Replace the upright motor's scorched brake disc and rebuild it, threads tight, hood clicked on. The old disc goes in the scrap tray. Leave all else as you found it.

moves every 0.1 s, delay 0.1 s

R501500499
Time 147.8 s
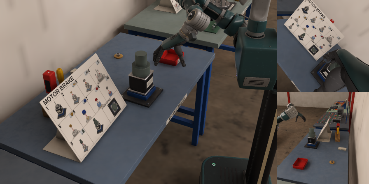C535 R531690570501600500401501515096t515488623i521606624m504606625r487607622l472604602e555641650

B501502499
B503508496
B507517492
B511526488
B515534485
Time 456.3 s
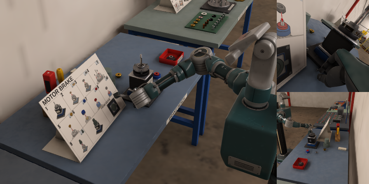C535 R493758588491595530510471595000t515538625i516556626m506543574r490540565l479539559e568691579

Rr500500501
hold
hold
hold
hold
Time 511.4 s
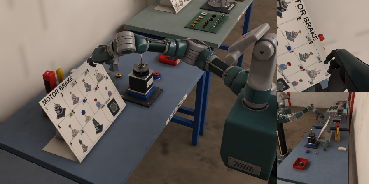C535 R458692565500590544403489522038t515511614i515583615m507544574r490540566l478539560e556676571

R474491478482505501500
R474492479483505501500
R475492479483505502500
R476492480484505502500
R480493483486504502500
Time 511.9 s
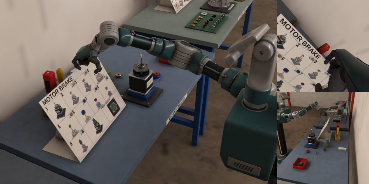C535 R444688553501599513406496534038t515511614i515583615m507544574r490540566l478539560e543672558

R486495487490503501500
R492497492494502501500
R497498496
hold
hold
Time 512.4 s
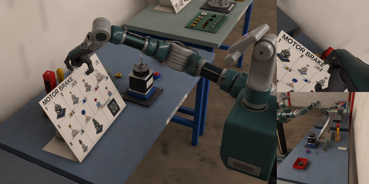C535 R438686549500600500407500538038t515511614i515583615m507544574r490540566l478539560e537670550

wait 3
R501500499
hold
R501500498
R501500498
hold
hold
B505499500
B512498500
B522496500
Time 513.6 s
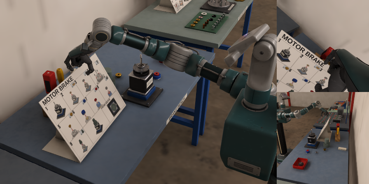C535 R438686549500600500407500538038t515511614i515583615m507544574r490540566l478539560e537670551

B530495500
B538494499
B543493499
B547492499
B549492500
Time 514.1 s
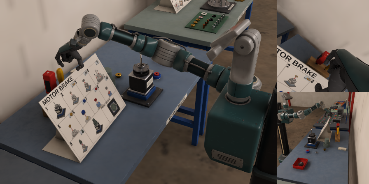C535 R425687560500600500408500538038t515511614i515583615m507544574r490540566l478539560e524670561

B549492500
B547492500
B543492499
B539493499
B533495499
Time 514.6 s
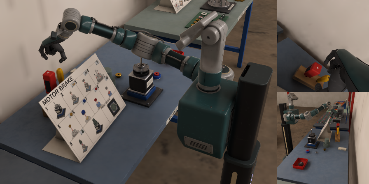C535 R405687576500600500408500538038t515511614i515583615m507544574r490540566l478539560e505670578

B525496500
B516497500
B507498500
hold
hold
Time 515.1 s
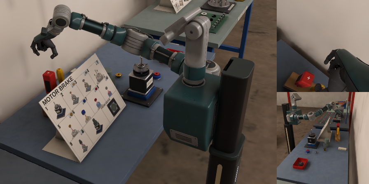C535 R396686584500600500408500538038t515511614i515583615m507544574r490540566l478539560e495670586

hold
hold
hold
hold
hold
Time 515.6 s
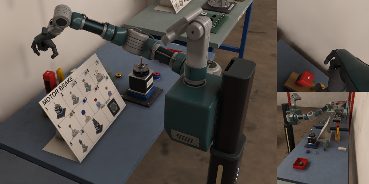C535 R397686584500600500408500538038t515511614i515583615m507544574r490540566l478539560e496670585

R501507498
R500516499
R499524500
R499526499
R500524498
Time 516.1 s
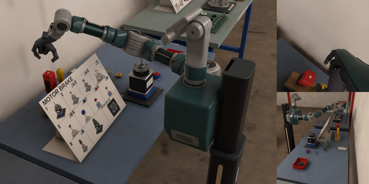C535 R396692584500600500408500538038t515511614i515583615m507544574r490540566l478539560e496674587

R500517498
R500508499
hold
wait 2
Rt500498502i501503503m499500504
Rt502491507i503511508m499505522
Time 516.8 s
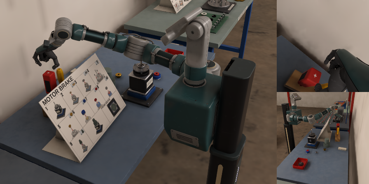C535 R396700584500600500408500538038t515511614i515583615m507544574r490540566l478539560e497679588

Rt502484509i506518509m498525542
Rt499481506i506517505m499548543
Rt501488502i506507502m500555527
Rt499493500i503504500m503537508
Rm502519501
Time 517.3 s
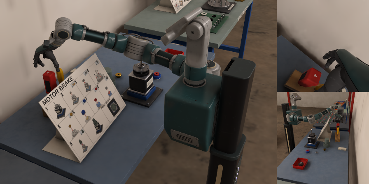C535 R396700584500600500408500538090t516490623i522604624m505587625r490540566l478539560e497679588

hold
Rm500503500
hold
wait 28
R500509498t499509501i500493501m500496500
R500518498500501500500t499515501i500487501m500490500
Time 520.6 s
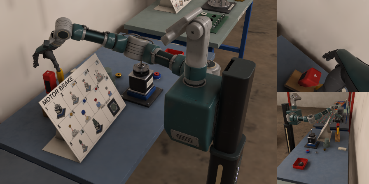C535 R396700584500600500408500538096t516488623i523606624m506606625r490540566l478539560e497679588

R500524499t500515501i500486501m500488500
R500524499t500513500i500488500m500488500
R501524498t500506500i500490500m500488500
R501524498t500506500i500496500m500490500
R501522499i500497500m500495500e501510502
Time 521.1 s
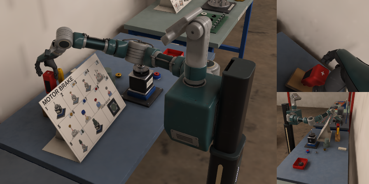C535 R396712584500600500408500539066t515507624i523587626m506590625r490540566l478539560e498686590

R500519499t500503500i500499500m501500500e500506501
R500510499t500506500i500497500m500499500r500500498l501500498e500503500
Rt500501500i501500500r501500500l501500500e498503498
Rt500499500i501500500r500500501
R501500498m500499500r500500501l500500501
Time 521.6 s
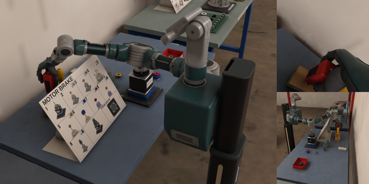C535 R396719584500600500408500539056t515513624i523583626m506584625r490540565l479539559e499690591

hold
hold
Rt500503500i500497500m500497500
Rt500505500i500495500m500495500
Rt500505500m500495500
Rt500504500i500495500m500495500
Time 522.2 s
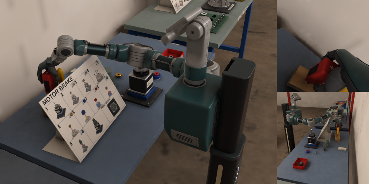C535 R396719584500600500408500539053t515513624i524581626m506581625r490540566l479539560e499690591

Rt500504500i500495500m500495500
Rt500504500i500494500m500495500
Rt500504500i500494500m500495500
Rt500499500i500494500m500495500
Ri500494500m500498500
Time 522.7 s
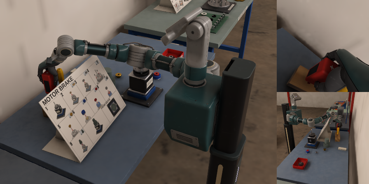C535 R396719584500600500408500539040t515518624i524573626m506573626r490540566l479539560e499690591

Rt501517497i499493498m500493498r500500499l500500499
Rt503536490i498487496m500486494r500500497l500500497
Rt505547481i497481493m499480491l501500497
Rt505544482i497479493r500500497
Rt505544482i497477493m499478491r500500497l501501497
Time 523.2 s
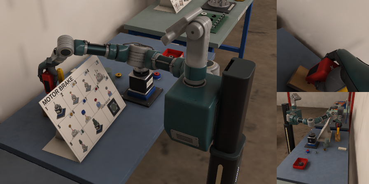C535 R396719584500600500408500539036t515520624i524570625m506571625r490540564l479539557e498690591

Rr500500497
Rr500500497l500500498
Rr500500497l500500498
R501497499
R501489499r500501498l500501498
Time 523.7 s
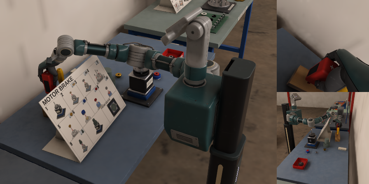C535 R396719584500600500408500539035t515521624i524571626m506571625r491540559l479540554e498690591

R501478499
R501468498
R501463498t504544482r499501499l500501499
R501463498
R502463498
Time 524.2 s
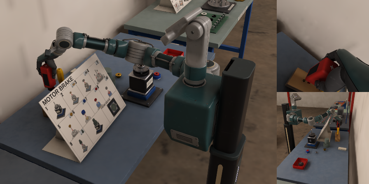C535 R396708584500600500408500539035t515520624i524571626m506571625r490541557l479541552e497684590

R506462499r500501499
R511459501e503476500
R520456504
R528453505500499500500
R532453506
